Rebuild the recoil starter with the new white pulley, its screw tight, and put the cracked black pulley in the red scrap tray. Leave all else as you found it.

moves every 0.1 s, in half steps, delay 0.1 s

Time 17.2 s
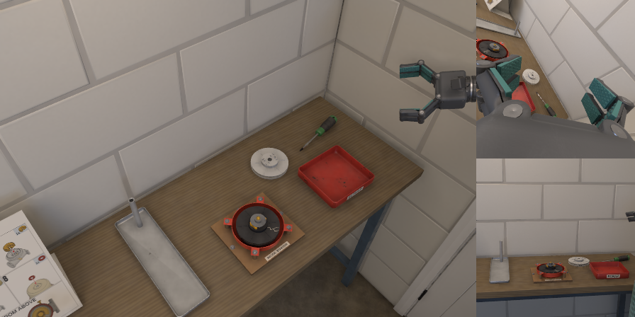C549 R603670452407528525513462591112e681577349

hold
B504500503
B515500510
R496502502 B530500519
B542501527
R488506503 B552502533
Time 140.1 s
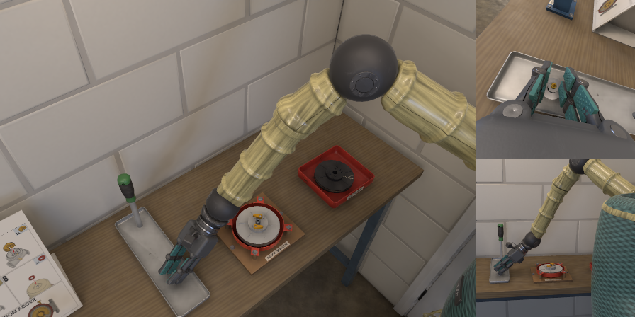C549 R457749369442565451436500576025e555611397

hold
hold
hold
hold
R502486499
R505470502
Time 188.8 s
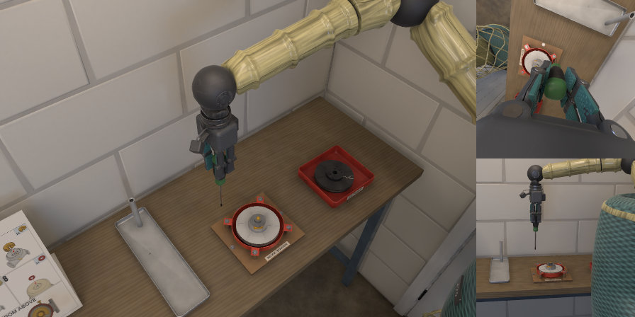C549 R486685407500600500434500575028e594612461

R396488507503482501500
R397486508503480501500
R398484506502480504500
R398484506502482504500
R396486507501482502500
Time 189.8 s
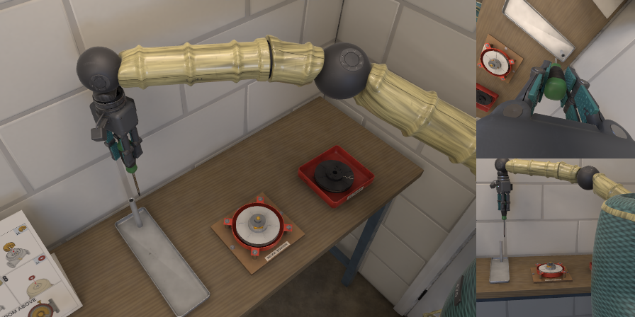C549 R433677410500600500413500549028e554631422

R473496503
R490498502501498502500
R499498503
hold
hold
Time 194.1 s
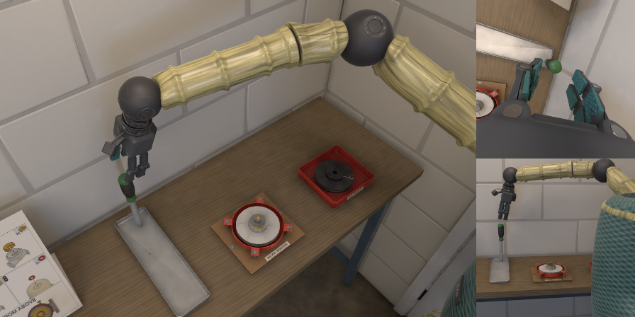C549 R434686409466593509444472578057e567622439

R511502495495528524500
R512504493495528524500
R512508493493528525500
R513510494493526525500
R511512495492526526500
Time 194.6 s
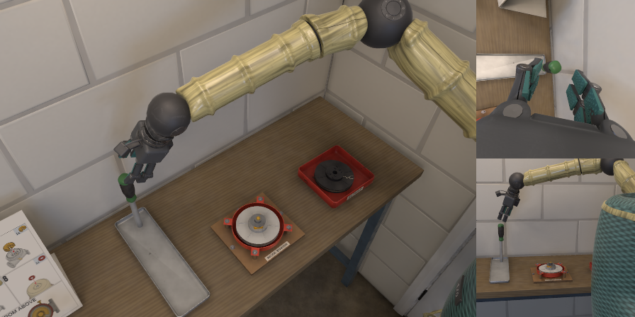C549 R438687408448584516474467591057e575614443

R511516495492526526500
R510518493492526527500
R511522491492526527500
R512526493490526526500
R510530493490524526500
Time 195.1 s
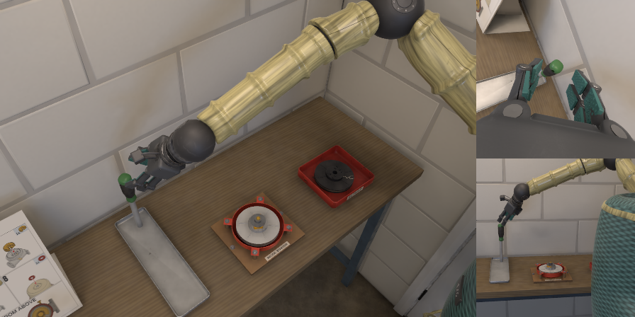C549 R441692406433571524505471596057e578607442

R508534494491524528500
R508536492491522528500
R509540492489522529500
R510544493490522531500
R508546494490520531500
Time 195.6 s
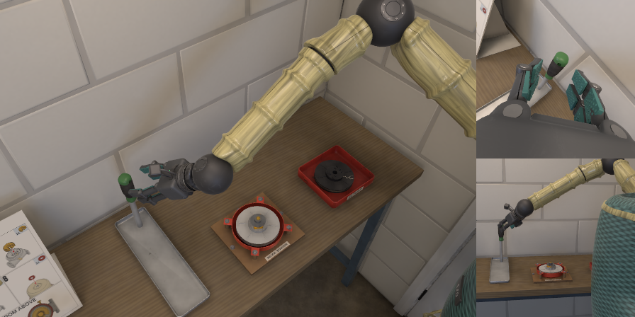C549 R443702404423554534531485594057e576613443

R508544492491516528500
R507536495492512521500
R505524496496508515500
R502510499
hold
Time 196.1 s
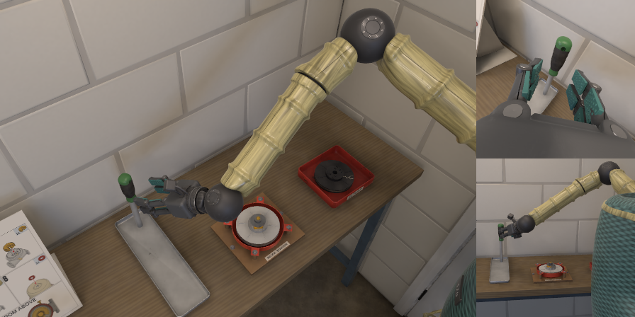C549 R445712403418541539543499590057e571626447

hold
hold
R489504505
R478512510
R463520516
R452524521
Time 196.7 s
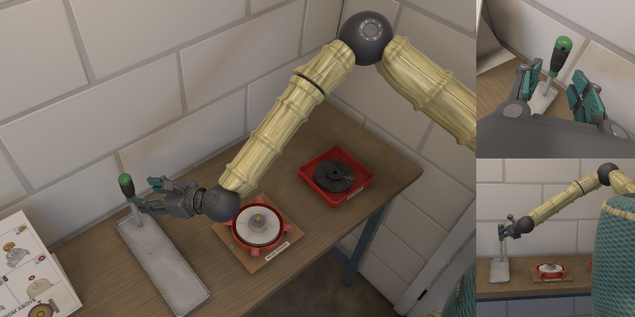C549 R442713404418541540543499590057e569628446

R453524518
R461518515
R476512510
R487504506
R495502502
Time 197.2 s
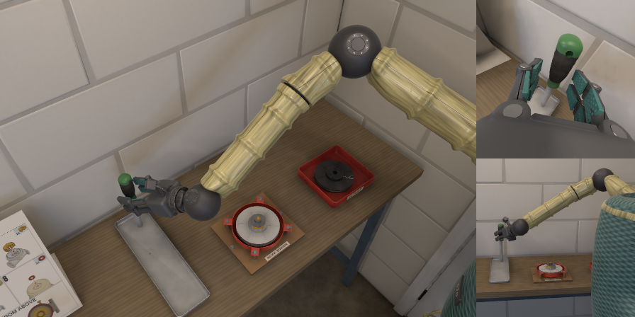C549 R432718409418541540543499590057e565634444

hold
hold
R502500499498500501460
R502498499500500500460
R500498500500500500460
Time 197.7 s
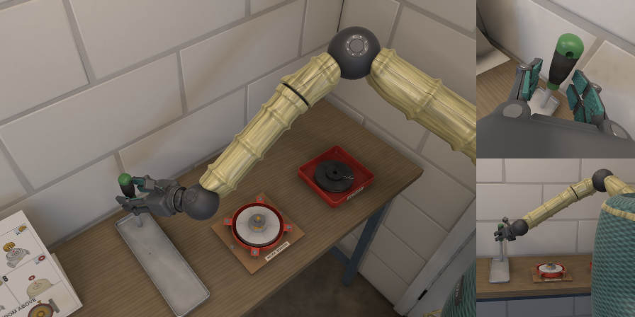C549 R431719409418541540543500590055e565635444

R499500498500500500464
hold
hold
hold
R500484500
R500462500
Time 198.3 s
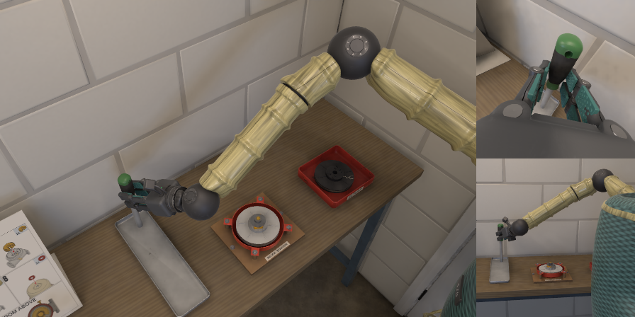C549 R431718409418541540543499590031e565635444

R500432500
R502408499
R502398499
R504400500502498499500
R515424504511494500500
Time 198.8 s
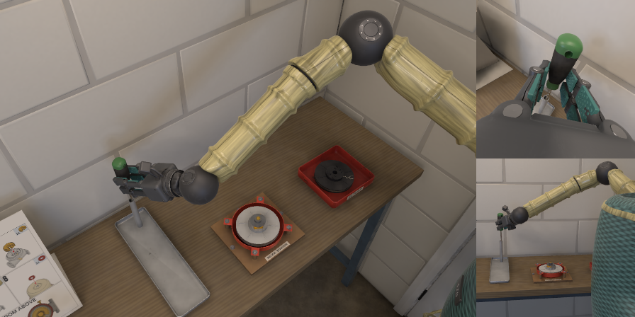C549 R431700409418541539543499590031e570624444

R528452509517490499500
R541484513523486498500e534464513
R548504516527482497500
R551514517531480495500
R553516520533480494500
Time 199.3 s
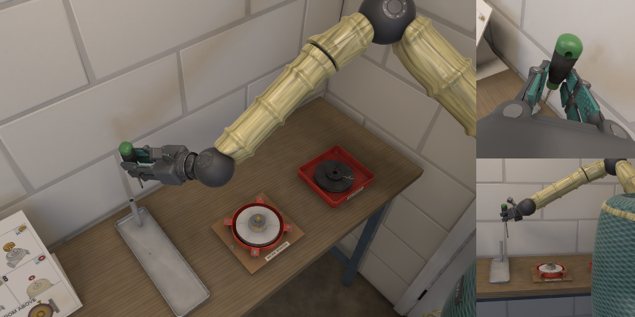C549 R440689412414535537533483593031e579613447

R553516520533480494500
R552518519533482494500
R550516519533482496500
R550516519533482494500
R551516521533484494500
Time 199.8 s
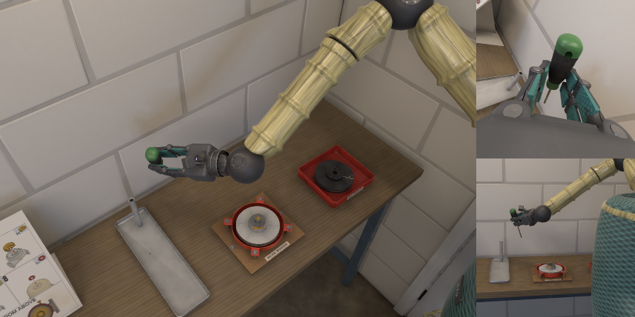C549 R454694417409529531515454587031e588608453

R549516522533484494500
R548516520534484494500
R549516522534484494500e527476501
R549516522534484494500
R547514523534484492500
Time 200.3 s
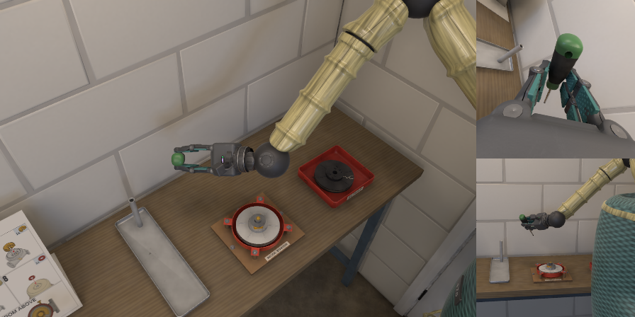C549 R467699423406525525499428570031e596603456

R547516523534486492500
R547516523534486492500
R547516523534486492500
R545516524534484492500
R546518526534484492500
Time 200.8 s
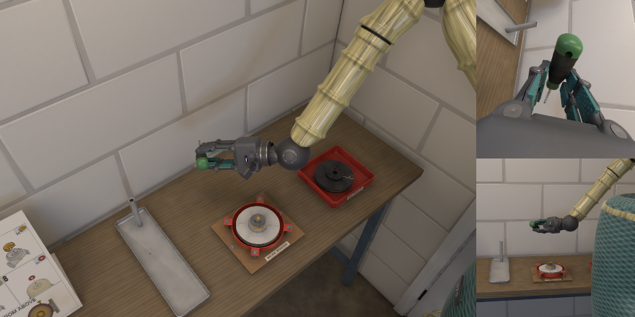C549 R480703430405525519485411542031e603598457

R546516526534486492500e519480494
R546516526534486492500e516478491
R544516525534484492500e516480491
R544516526534484492500e516480493
R545518528533484490500e516482491
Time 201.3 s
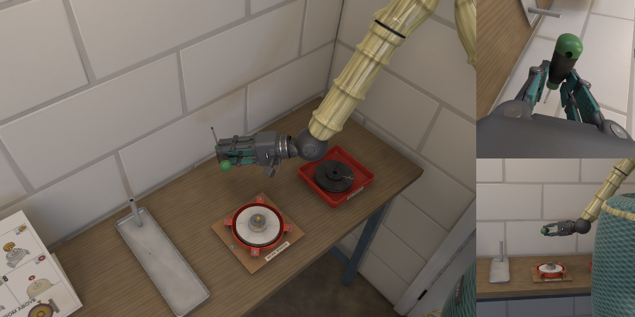C549 R493708437405527513474404509031e609593456

R543518529533484490500e516482491
R543518527533484490500e513482490
R544516526531484491500e510482489
R543516529531484491500e510482489
R543518529533484490500
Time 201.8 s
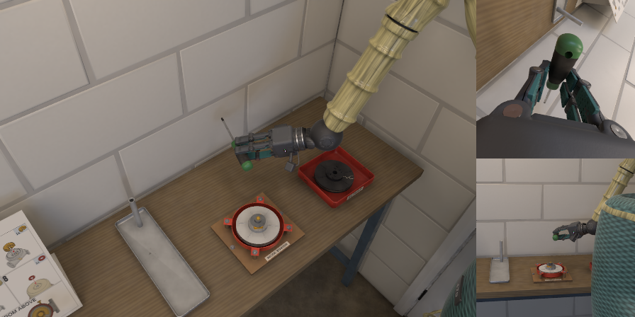C549 R505713445406532507467409476031e613588454

R542518530532482488500
R542516530532482488500
R542516530530482489500
R542518530530482489500
R542518532530480489500
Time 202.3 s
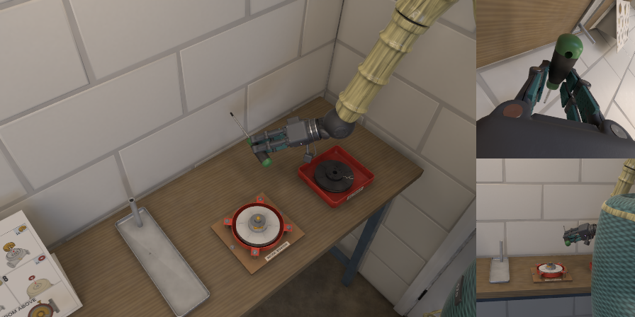C549 R517718453408540502465424445031e616584452

R542516532530480489500
R541516532529480487500
R541518532527478488500e497490488
R541518532527478488500e497492488
R541518532527478488500e498494490
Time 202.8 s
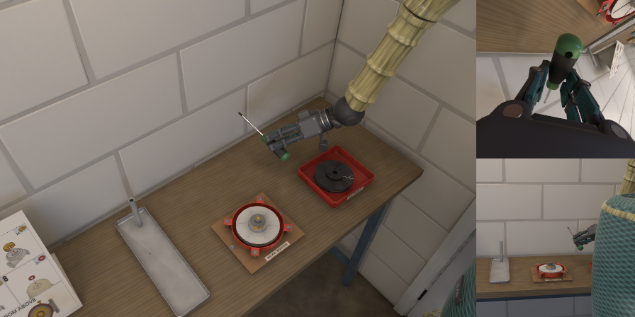C549 R529723462413550497472447420031e617581450

R541518534527476486500
R539518535527476486500
R539518535525476487500
R539518535524474485500
R539518535522474486500
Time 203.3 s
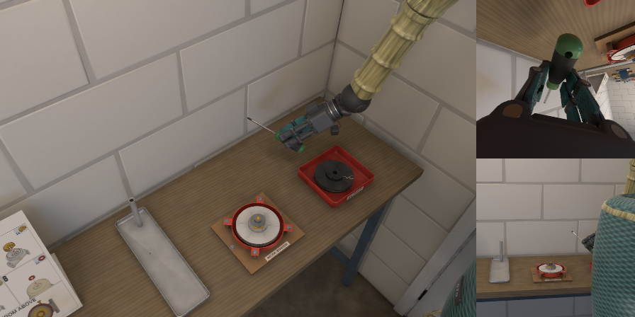C549 R540728472421561492487471405031e617581448

R539518535522474486500
R539518535522472486500
R538518536520472487500
R538518538520472485500
R539518540518470486500
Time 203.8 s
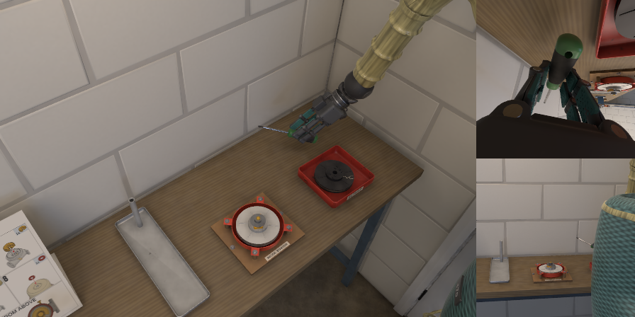C549 R550733481433573487510491401031e613581446

R538518538515468485500
R537518539515470485500
R537518539515470485500
R538518538513468485500
R537518540511466484500
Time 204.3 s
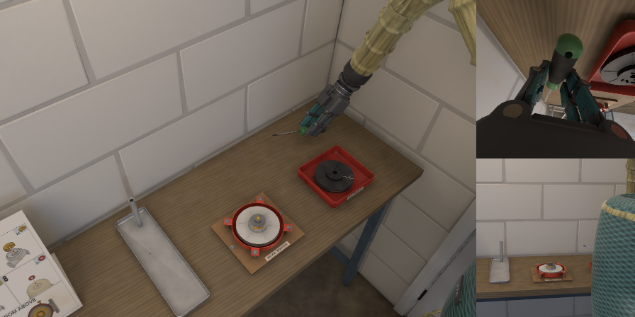C549 R561739492449584481538503407031e603586445

R538518542511468484500
R537520540508468483500e468532507
R536518537506468484500
R533514536505470487500
R525510526502478490500
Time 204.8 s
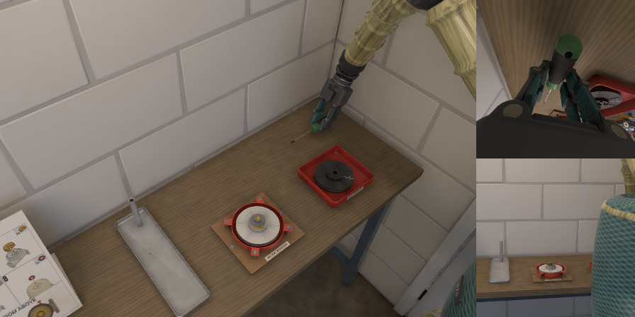C549 R571744503468592475565502424031e594594446

R514508518501486493500
R508504508503492497500
hold
hold
hold
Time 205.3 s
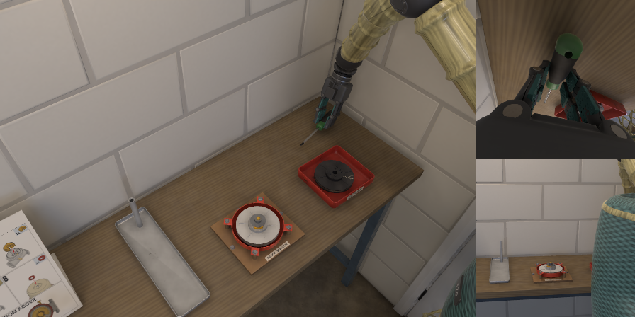C549 R575746508477594474574500433031e591599447

R500510500
R500524500
R499532498
R499530498
R499520498
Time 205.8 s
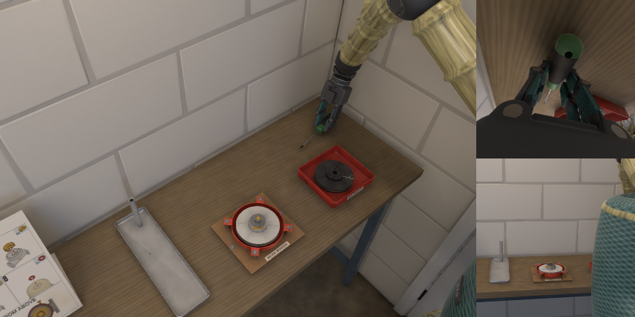C549 R575750508477594474574500433031e590602449

R499508498
hold
hold
R500502500500500500515
hold
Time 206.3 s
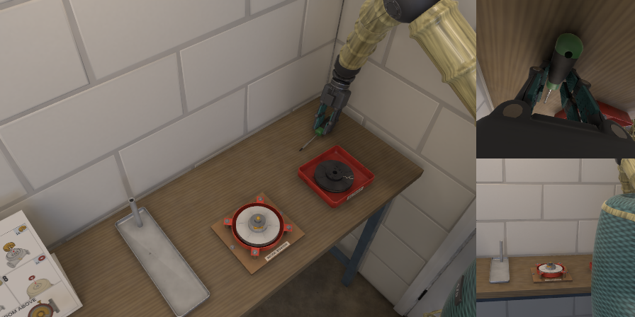C549 R575753508476594474574500433031e590603450

hold
hold
R501498497
hold
hold
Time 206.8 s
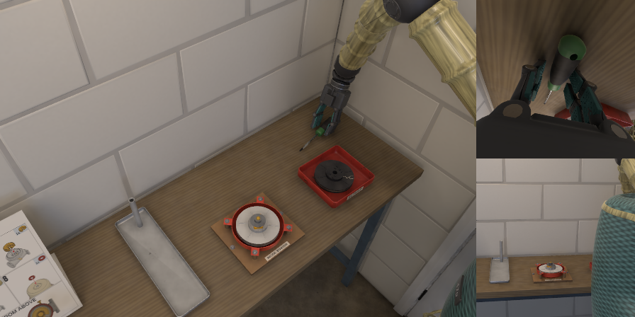C549 R575753508476594474574500433046e590603450

hold
R499486498e505490498
R499468498e508480488
R500444500e507468475
R499424498e508458464
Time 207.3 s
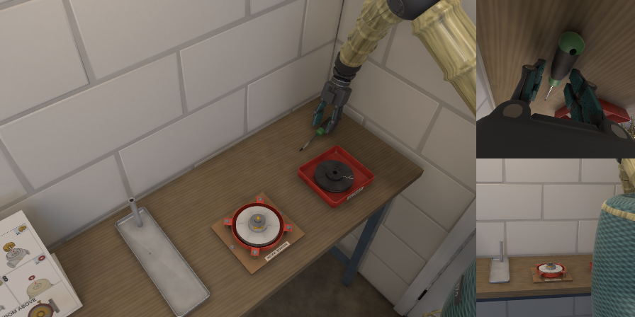C549 R575749508476594474574500433046e591601449

R499416498e508454459
R501420497e509458461
R500438500e507468471
R500460500e505480482
R498482501
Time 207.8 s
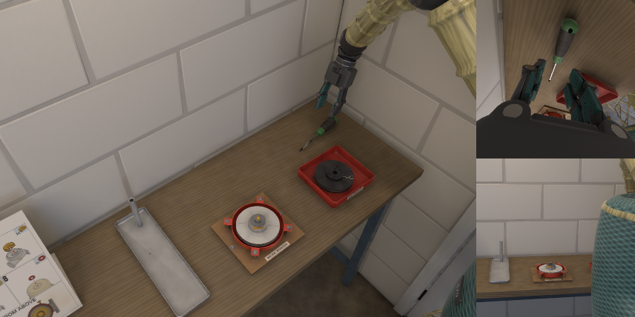C549 R575730508476594474574500433046e593590439

R499494498
hold
hold
R500500500
hold
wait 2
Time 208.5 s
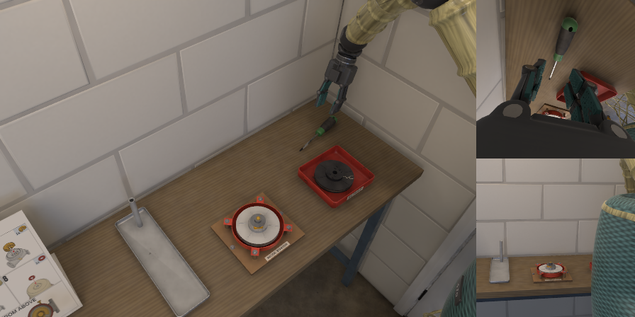C549 R575728508476594474574500433046e593589438

hold
hold
hold
hold
hold
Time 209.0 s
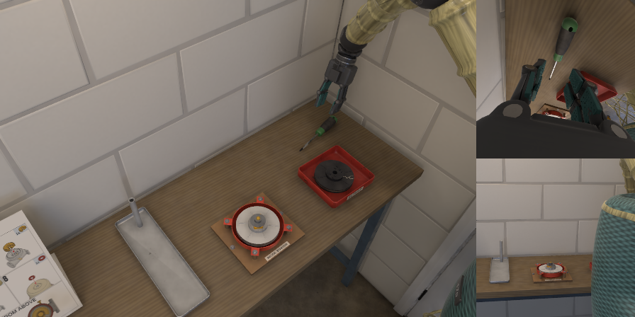C549 R575728508476594474574500433046e593589438

hold
hold
hold
hold
hold
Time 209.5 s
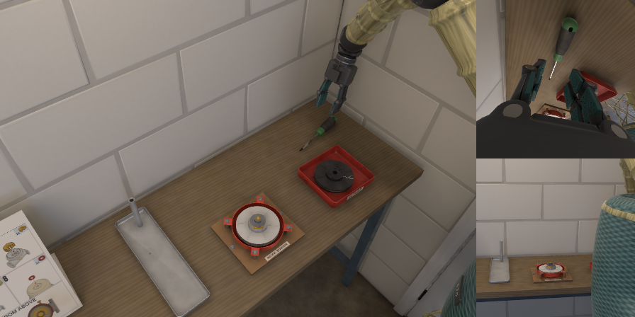C549 R575728508476594474574500433046e593589438

done
